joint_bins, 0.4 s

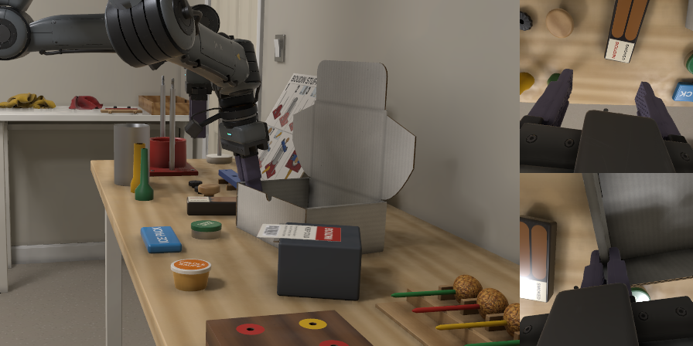R joints 18 3 -57 76 -27 -73 71, 391 68 936, 22 4 -98, 20 -98 0, 9. L joints -18 5 -9 119 11 -100 -9, 319 220 1025, 0 0 -100, -15 -99 0, 78. Torso joints 770. Base. Camera 29 -1175 1186, 29 94 -17, 96 -29 3

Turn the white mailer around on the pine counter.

133 114 125 110 152 121 144 108 128 128 128 128 128 128 128 212 128 128 128 128
